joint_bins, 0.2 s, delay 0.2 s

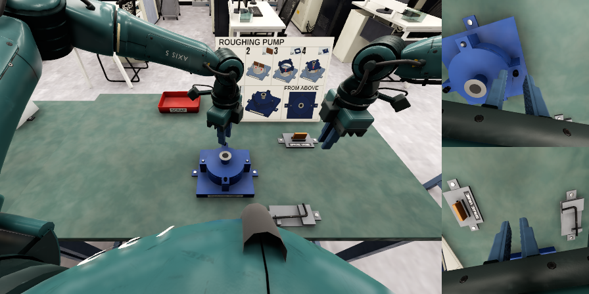R joints 118 40 -124 102 -72 71 -47, 466 -200 145, 0 0 -100, -99 -17 0, 14. L joints 109 17 -121 89 -69 66 134, 480 66 102, -1 0 -100, 95 -32 -1, 25. Torso joints 421. Base. Head 10 49. Camera 106 13 486, 65 11 -75, 17 -99 0

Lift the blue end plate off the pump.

128 128 128 128 128 128 128 33 126 133 135 142 120 131 59 94 128 128 128 128 128 128
